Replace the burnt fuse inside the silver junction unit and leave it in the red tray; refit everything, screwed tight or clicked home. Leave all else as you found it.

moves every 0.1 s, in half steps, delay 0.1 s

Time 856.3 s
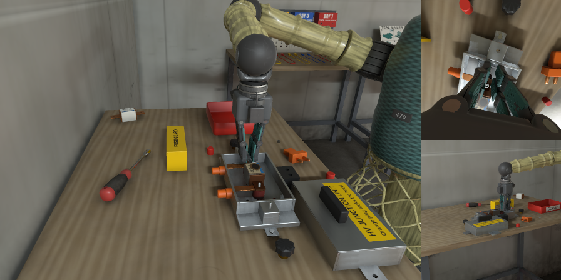C526 R522586410500600500599500514013e526514532

R494502486
R490502526
R489502552
R490500544e499504543
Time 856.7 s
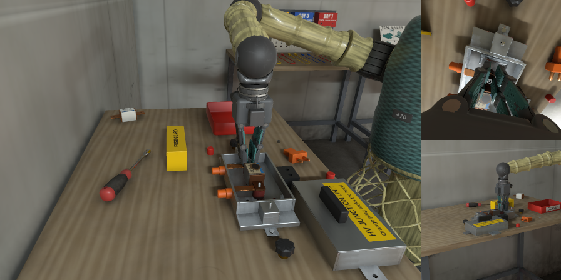C526 R522586410500600500599500514013e526515529

R494500519
hold
hold
R507496501
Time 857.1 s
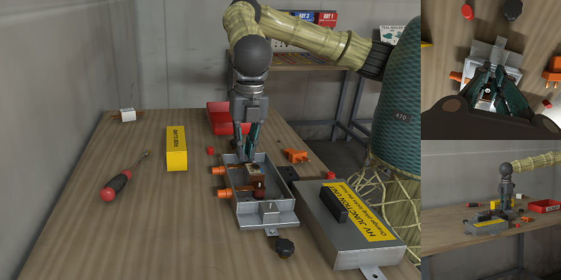C526 R521586414500600500599500514013e525515534

R510496498
R513498471
R510500447e500500449
R503502457e499504459
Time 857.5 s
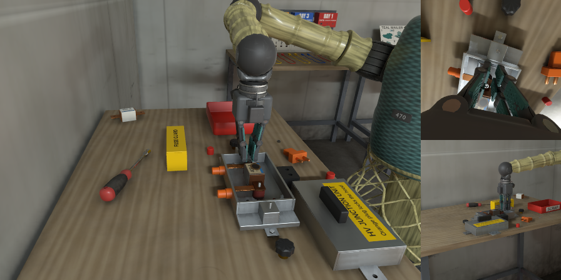C526 R522586410500600500599500514013e526514532

R496502486e498506490
R490500529e499502528
R491502551e499504552
R498498541
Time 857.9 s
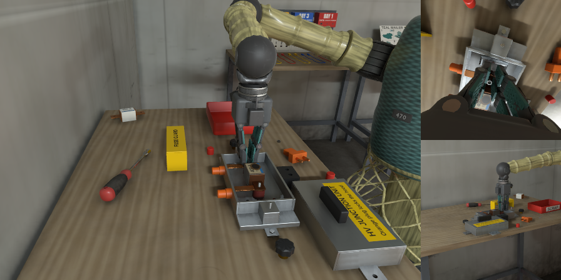C526 R521586410500600500599500514013e526515529

R506494511
R513498471
R510502447
R502502459
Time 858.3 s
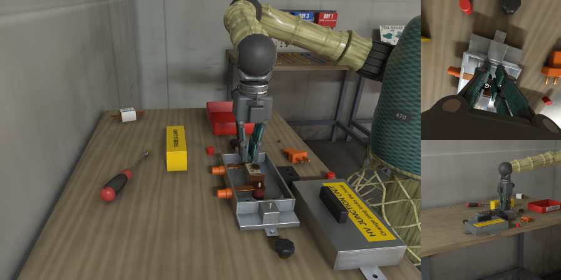C526 R522586410500600500599500514013e526514532

R495500488
R490500529e497508527
R491502551e497508551
R498500541e499504543
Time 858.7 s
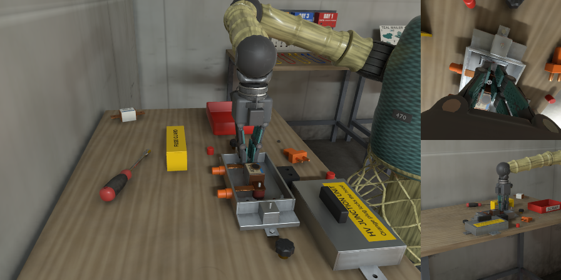C526 R521586410500600500599500514013e526515529

R506494511
R511498470
R510500447
R502502459
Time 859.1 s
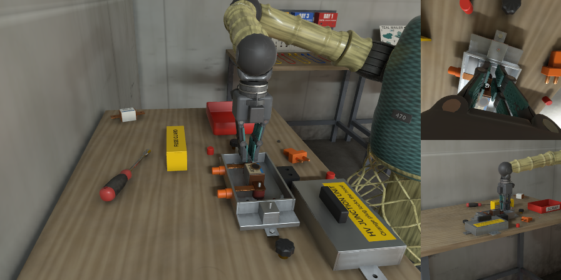C526 R522586410500600500599500514013e526514532

R497502489e497510489
R492502527
R490502550
R498496541
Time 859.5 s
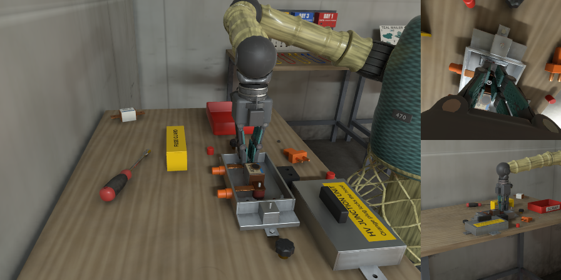C526 R521586410500600500599500514013e525515529

R506496514
R508500473e499502475
R509500446e499504448
R503502457
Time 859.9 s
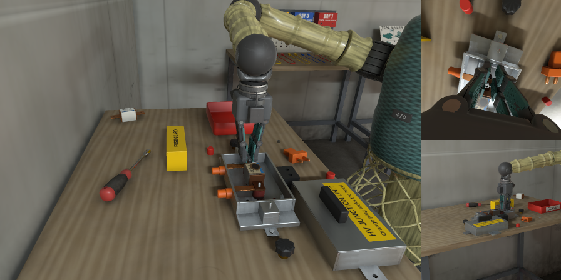C526 R522586410500600500599500514013e526514532

R497502489
R490502529
R490502550
R498496541e499504540
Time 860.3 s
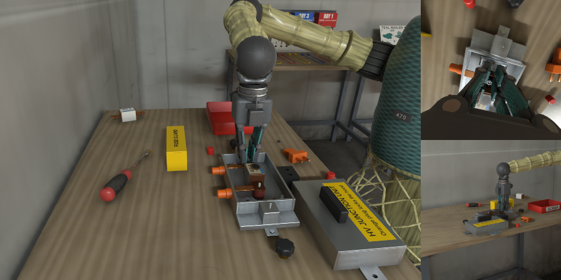C526 R521586410500600500599500514013e526515529

R505496512
R510500471
R510500447
R504500460
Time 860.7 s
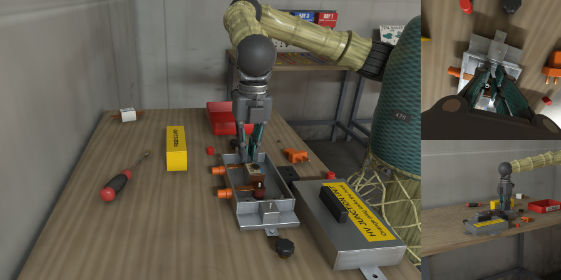C526 R522586410500600500599500514013e526515532

R495500490
R490502529e497508527
R490502550e497508551
R498498541
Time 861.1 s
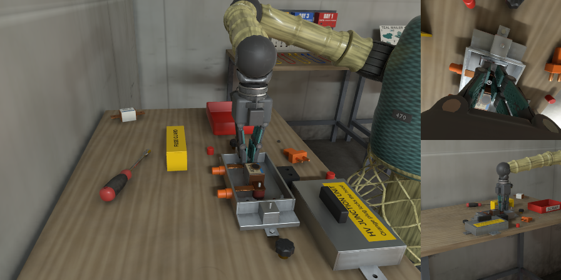C526 R521586410500600500599500514013e526515529

R506494511
R511498470
R510502447e500500446
R502502459e499504459
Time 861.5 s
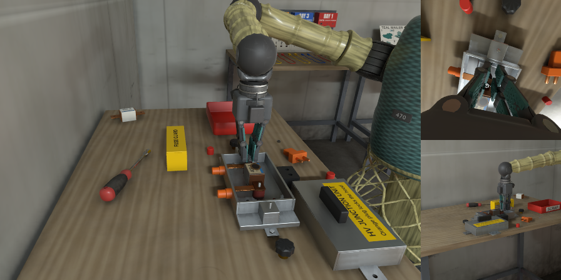C526 R522586410500600500599500514013e526514532

R495500490
R492500527
R490502550500502500505
R495496541e499502543
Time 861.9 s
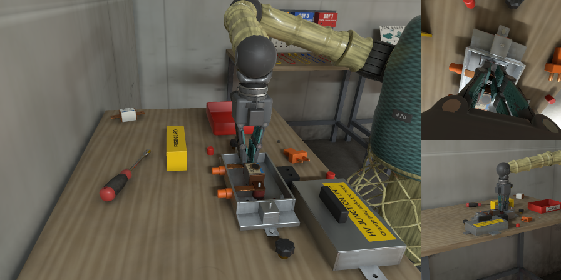C526 R521586410500600500599500514013e526514529

R501492517500500500500
R505494494
R505498483
R504498477
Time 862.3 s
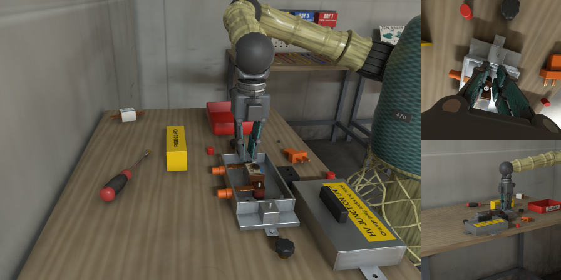C526 R522585413500600500599500514017e526514534

R503500476
R503500481
hold
hold
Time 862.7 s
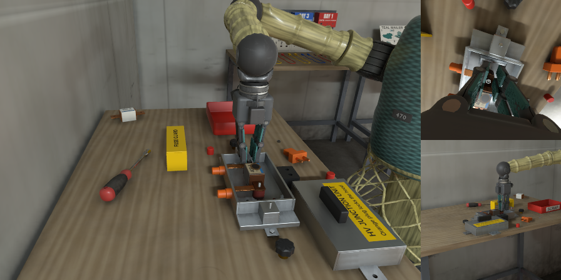C526 R522585409500600500599500514017e526514529

R499500501500500500483
hold
hold
hold
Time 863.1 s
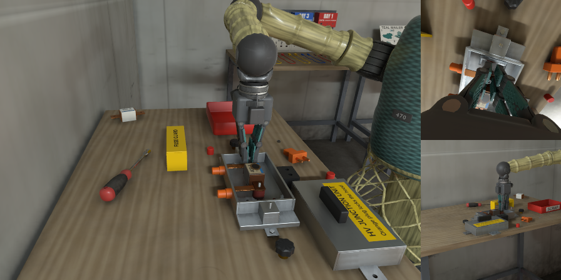C526 R522585409500600500599500514009e526514529

hold
hold
R494498497500458500500e496516502
R490498496500422500500
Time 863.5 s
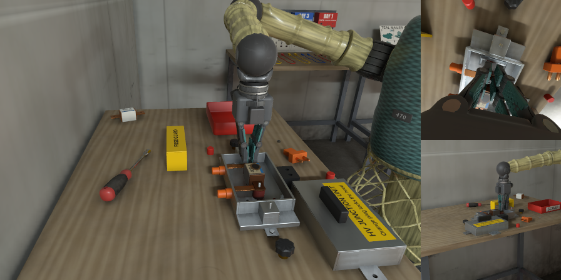C526 R522585409500600500598500517009e526514529

R491496498500442500500
R499492499499478501500
R500492500
Re497508500
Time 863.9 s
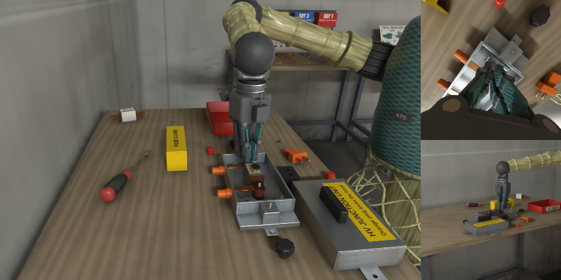C526 R521584409500600500586500550009e525516529

hold
hold
hold
R508480512500504500500
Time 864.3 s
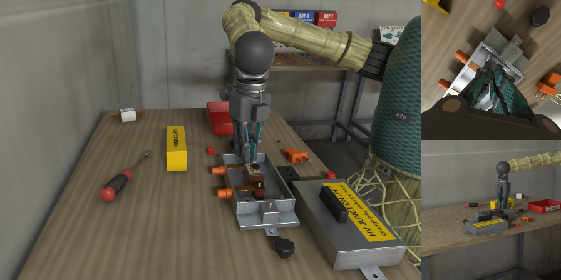C526 R520584409500600500587500550009e525517530

R516466530500510500500
R527468559500518500500
R537486582501526499500e508488580
R542502591500530497500e509498589
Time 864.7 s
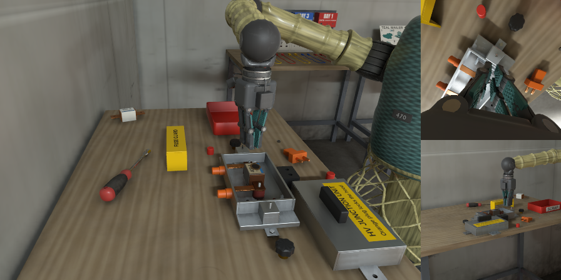C526 R525579418499600500591501541009e526513537

R543514593501530499500e510502590
R543528587501528499500e511508583
R538546577501524499500e509516573
R527564557501518499500e504524549
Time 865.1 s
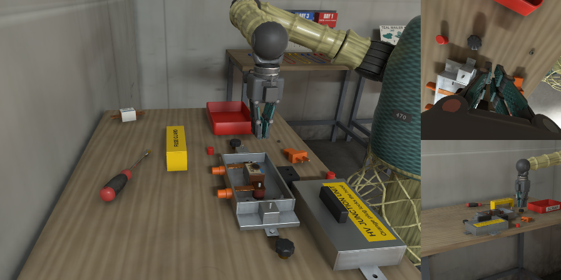C526 R533583437499600499598501521009e528513556

R516568533501510499500e498526526
R508554512501504499500e495524509
R503532503
R500516500
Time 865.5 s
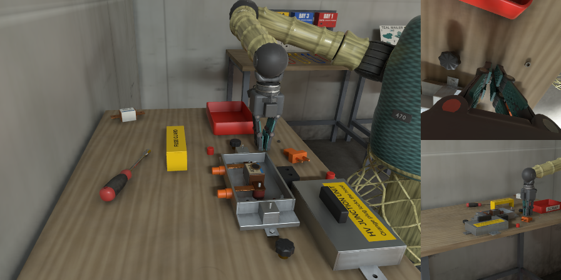C526 R536595443500600500599500514009e529518563

hold
hold
R500500500
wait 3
R501500499500500500516
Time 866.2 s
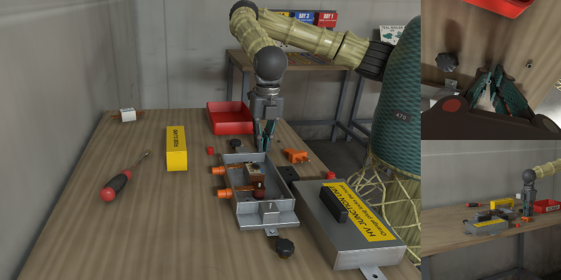C526 R536596444500600500599500514009e528519563

hold
hold
hold
R499492499
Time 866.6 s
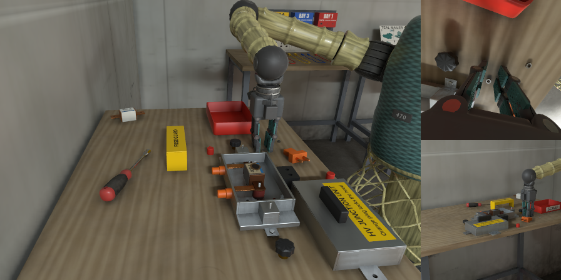C526 R537596444500600500599500514025e528519563

R497468497
R496444486500500500531e505476494
R492428464e501470469
R487430437e497466444
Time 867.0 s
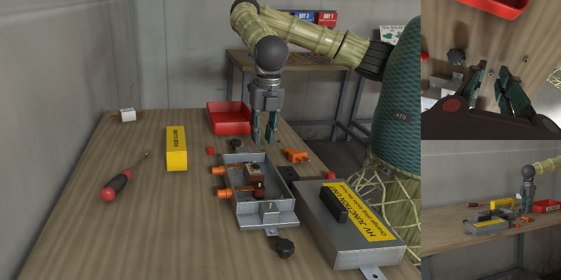C526 R536588442500600500599500514037e529516562

R480448415e493472421
R477468404e492482407
R475482399e492490401
R475492397e493496400
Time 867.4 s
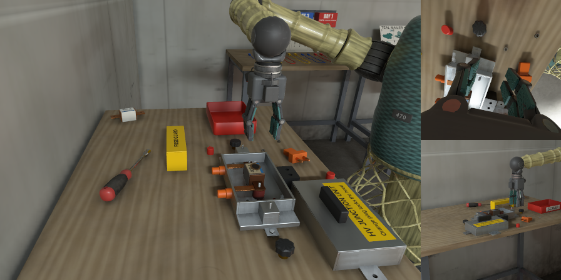C526 R531578423500600500599499514056e528510546

R475498397e496502400
R475510399e499508402
R477528406e499518408
R482544424e499526426
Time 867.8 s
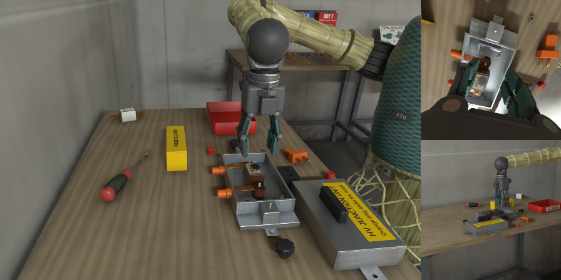C526 R526578401501600501599499514056e527510524

R491552459e495530461
R497546489
R500526503
hold
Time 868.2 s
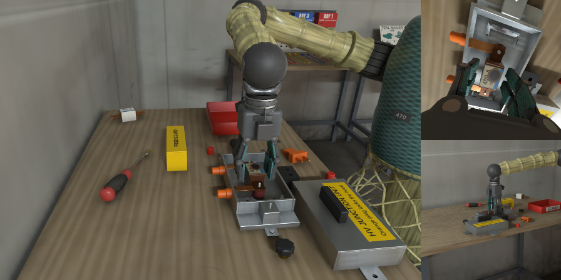C526 R524588393500600500599500514056e526516514

hold
R500500500500500500468
hold
hold
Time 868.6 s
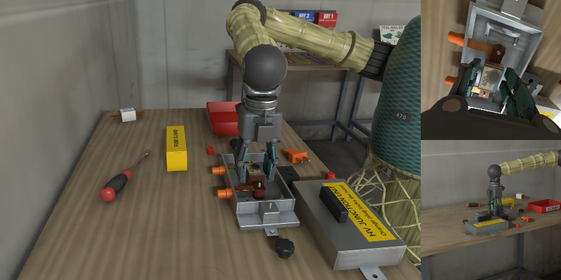C526 R524588394500600500599500514042e526516514

hold
hold
hold
R500472503
R498444511
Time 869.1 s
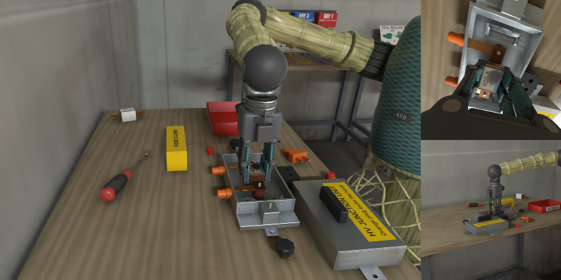C526 R524588394500600500599500514035e526516514

R495428541e505468545
R491432573e501476576
R484450596e501484595
R483470606e501492603
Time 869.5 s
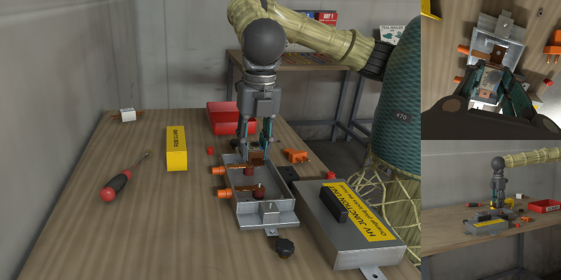C526 R523576402500600500599500514035e527510523

R484486607e504500606
R485492610e507504606
R485498610e510510606
R484500610e515508605
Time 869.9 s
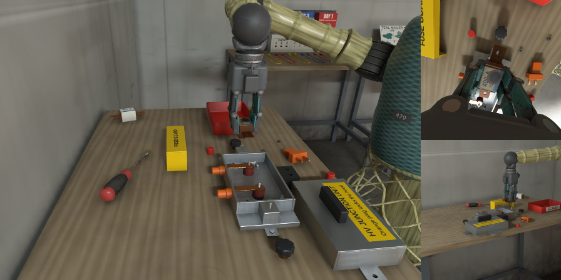C526 R519571425500600500599500514035e528510546

R483500611e520514607
R483498611e522518604
R484500610e527520602
R484500610e531520600
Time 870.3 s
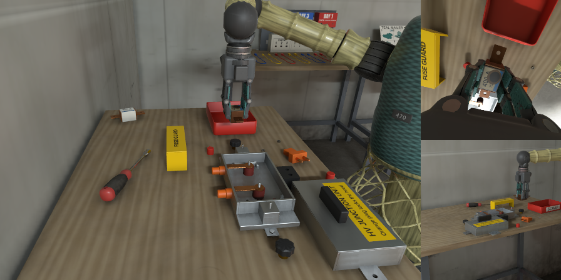C526 R515571449500600500599500514035e532513569

R485498610e535522599
R485498610e538526596
R485500610e540530593
R484502604e543530587
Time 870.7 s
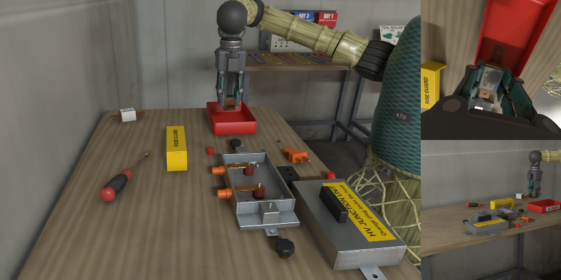C526 R512571472500600500599500514035e539518590

R489508578
R494516548
R498514523
R501506511
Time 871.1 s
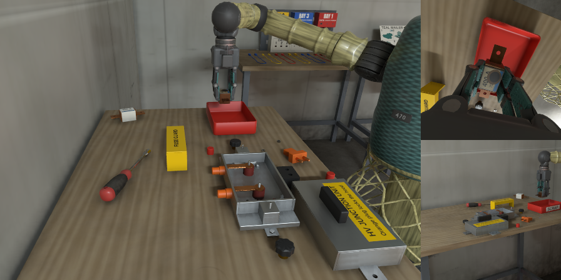C526 R509573490500600500599500514035e547523605

R500500506
hold
hold
hold
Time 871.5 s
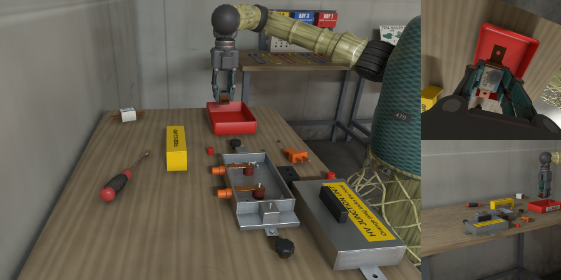C526 R509574491500600500599500514035e547524606

R514512496
R525530496
R528550496
R524560497e499522507
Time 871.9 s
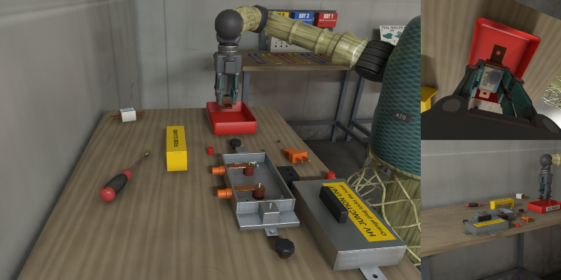C526 R512579491500600500599500514035e548525606

R514556496e496526504
R506544500
R501528499
R501518499
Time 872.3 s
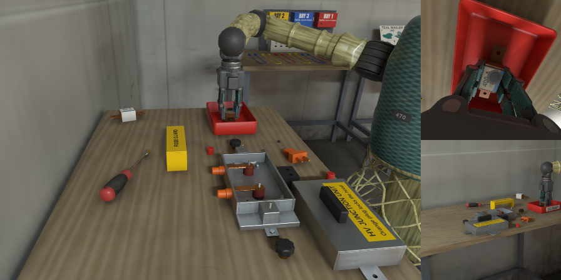C526 R514591491500600500599500514035e547529607

R501508499
hold
R500504500500500500500
hold
R500498500
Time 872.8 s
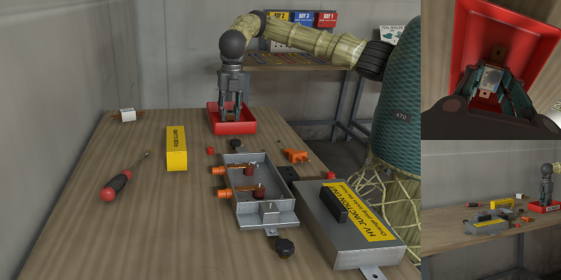C526 R514592491500600500599500514035e547530607

hold
hold
hold
R501500499500500500514
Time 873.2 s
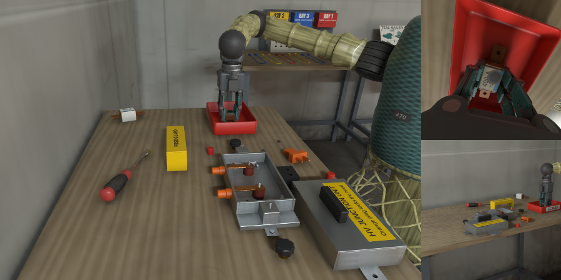C526 R514592491500600500599500514035e547530607

hold
hold
hold
R501498499
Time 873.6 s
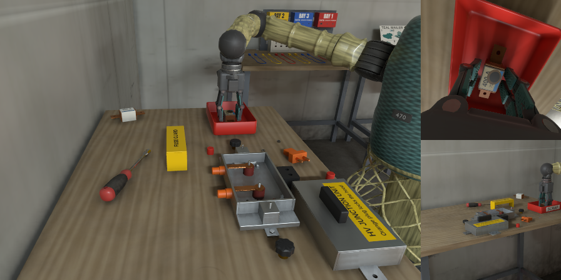C526 R514592491500600500599500514050e547530607

R501482499
R499460499500502500500
R480442501500510500500
R455438502500520500511
